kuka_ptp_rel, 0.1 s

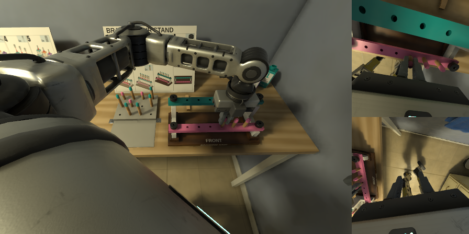R joints 95 59 -81 130 -80 98 100, 326 -203 232, 0 0 -100, -47 -88 0, 42. L joints 79 28 -87 102 80 -90 112, 418 73 116, 0 0 -100, 61 -79 0, 12. Torso joints 466. Base. Head 37 53. Camera 100 45 491, 49 37 -79, 60 -80 0

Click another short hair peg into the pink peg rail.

R: PTP_REL {A1 -0.01, A2 -0.03, A3 -0.01, A4 -0.05, A5 -0.01, A6 0.00, A7 -0.02}
L: PTP_REL {A1 -0.26, A2 -0.04, A3 -0.15, A4 -0.06, A5 -0.26, A6 0.21, A7 0.01}
L: GRIP(0.0)
